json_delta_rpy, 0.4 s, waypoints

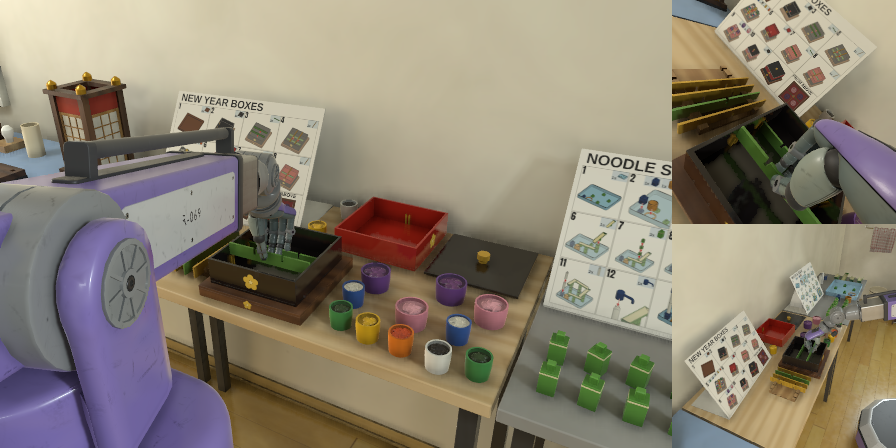R 652 228 82, -4 3 -100, 95 32 -3, 0, tips 15 40 122, 20 55 121, 4 52 123, -12 47 119, -28 50 106. Base. Camera -119 -336 619, 79 42 -45, 47 -88 0

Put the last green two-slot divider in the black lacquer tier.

{"arm": {"position": {"x": 0.3, "y": -0.1, "z": -4.5}, "grip": 0.01, "thumb": {"thumb_x": -0.8, "thumb_y": 22.2, "thumb_z": -10.1}, "index": {"index_x": -0.1, "index_y": -11.7, "index_z": -3.9}, "middle": {"middle_x": 0.3, "middle_y": -7.1, "middle_z": -4.0}, "ring": {"ring_x": 0.5, "ring_y": -2.4, "ring_z": -1.1}, "little": {"little_x": 0.0, "little_y": -0.2, "little_z": 0.0}}}
